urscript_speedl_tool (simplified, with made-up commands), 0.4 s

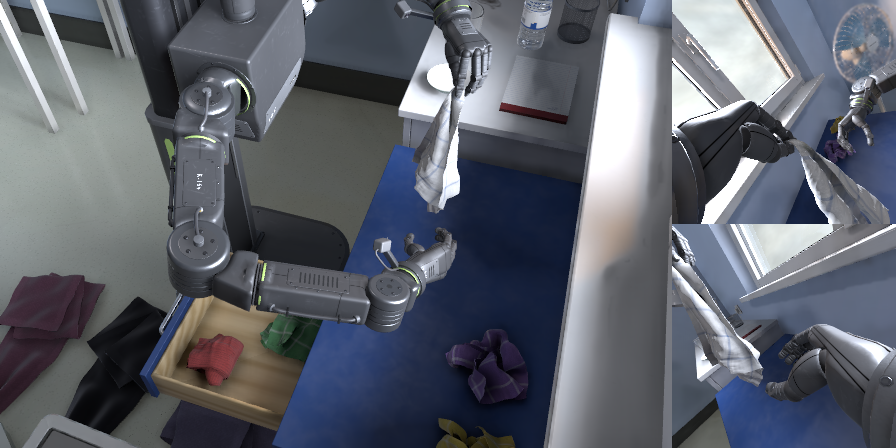R 131 918 731, -8 41 91, 99 -4 10, 37, tips 13 15 104, 17 64 105, 3 64 105, -11 65 102, -23 67 92. L 191 721 889, 3 89 -45, -39 42 82, 0, tips 12 -37 104, 21 -42 106, 2 -38 105, -10 -38 102, -23 -40 92. Base. Camera 1217, -2 77 64, 100 3 0

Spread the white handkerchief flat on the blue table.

right: speedl(in_tool([0.000, 0.000, 0.000, 0.00, 0.00, 0.00]), a=5)
right: rq_move(139)
right: set_thumb([0.000, 0.000, 0.000])
right: set_index([0.000, 0.000, 0.000])
right: set_middle([0.000, 0.000, 0.000])
right: set_ring([0.000, 0.000, 0.000])
right: set_little([0.000, 0.000, 0.000])
left: speedl(in_tool([0.000, 0.000, 0.000, 0.00, 0.00, 0.00]), a=5)
left: rq_move(255)
left: set_thumb([0.000, 0.000, 0.000])
left: set_index([0.000, 0.000, 0.000])
left: set_middle([0.000, 0.000, 0.000])
left: set_ring([0.000, 0.000, 0.000])
left: set_little([0.000, 0.000, 0.000])
set_base([0.000, 0.000, 0.000])
